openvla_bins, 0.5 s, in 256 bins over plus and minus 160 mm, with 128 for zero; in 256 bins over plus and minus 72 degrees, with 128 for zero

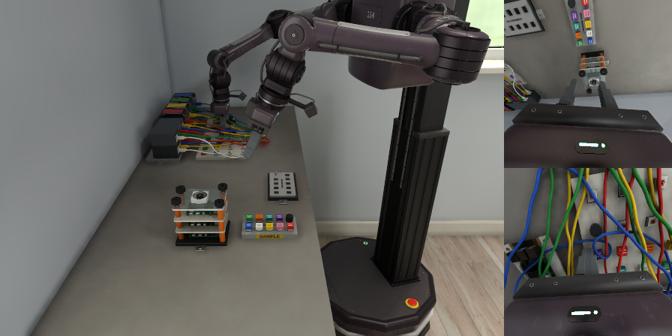R -118 -159 1617, 3 88 47, -9 47 -88, 0. L -1 -46 919, -34 78 52, -26 45 -85, 40. Base. Camera 640, -3 -88 -47

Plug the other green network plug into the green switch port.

129 128 127 128 139 133 0 128 128 128 128 128 128 93 128 128 128
